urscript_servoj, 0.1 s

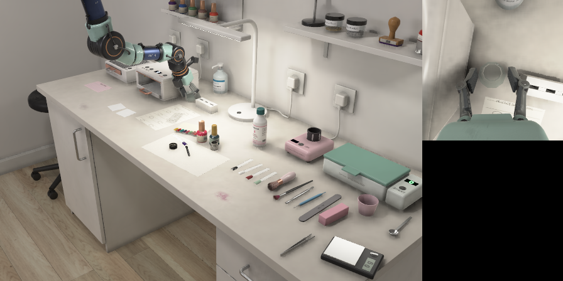R joints -6 6 73 4 -53 -10, 459 66 775, 42 11 -90, 25 -97 0, 62. Torso joints 469. Base. Camera -623 -1391 1511, 56 69 -46, 77 -64 -1
servoj([-0.1132, 0.1016, 1.2666, 0.0763, -0.9203, -0.1738])
rq_move(90)
set_torso([0.469])
set_base([0.000, 0.000, 0.0000])

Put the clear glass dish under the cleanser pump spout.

rq_move(138)
